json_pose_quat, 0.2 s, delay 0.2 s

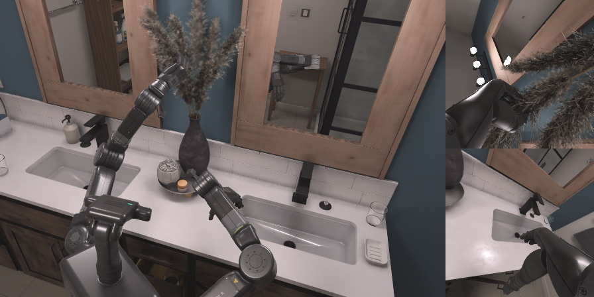R 485 36 259, 0 0 -100, 100 0 0, 96, tips 15 -12 123, 21 106 124, 4 106 125, -13 107 122, -28 104 102. L 558 409 703, 54 78 32, -74 62 -27, 18, tips 15 -28 124, 21 -61 126, 4 -60 126, -12 -58 122, -28 -57 109. Camera -159 -585 1182, 57 57 -58, 73 -68 6
{"right": {"position": [0.485, 0.036, 0.259], "rotation": [0.000, -0.707, -0.707, 0.002], "gripper": 0.096, "thumb": [0.015, -0.012, 0.123], "index": [0.021, 0.106, 0.124], "middle": [0.004, 0.106, 0.125], "ring": [-0.013, 0.107, 0.122], "little": [-0.028, 0.104, 0.102]}, "left": {"position": [0.558, 0.409, 0.703], "rotation": [0.765, -0.343, 0.474, 0.269], "gripper": 0.018, "thumb": [0.015, -0.028, 0.124], "index": [0.021, -0.061, 0.126], "middle": [0.004, -0.060, 0.126], "ring": [-0.012, -0.058, 0.122], "little": [-0.028, -0.057, 0.109]}}

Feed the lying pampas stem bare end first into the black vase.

{"right": {"rotation": [0.000, -0.707, -0.707, 0.001]}, "left": {"position": [0.584, 0.419, 0.639], "rotation": [0.716, -0.435, 0.433, 0.332], "gripper": 0.003, "thumb": [0.014, -0.040, 0.121], "index": [0.021, -0.056, 0.123], "middle": [0.004, -0.057, 0.124], "ring": [-0.012, -0.055, 0.121], "little": [-0.028, -0.058, 0.109]}}
